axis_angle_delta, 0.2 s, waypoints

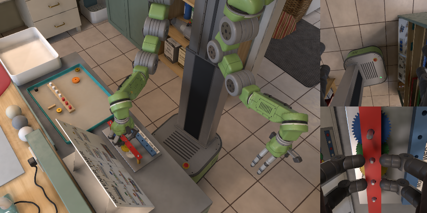R 558 30 65, 1 0 -100, -99 16 -1, 16, tips 19 -17 130, 18 15 130, -18 16 130, -18 -17 131. L 245 556 125, 0 0 -100, 96 -29 0, 126, tips 18 74 147, 18 -74 147, -18 -74 147, -18 74 147. Base. Camera 975 592 1135, -48 -42 -77, -68 74 2

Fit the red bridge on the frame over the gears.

right position: 0.0 0.0 0.0; gripper: 2.0; thumb: 0.0 -0.2 0.0; index: 0.0 0.2 0.0; middle: 0.0 0.2 0.0; ring: 0.0 -0.2 0.0
left position: 0.0 0.0 0.0
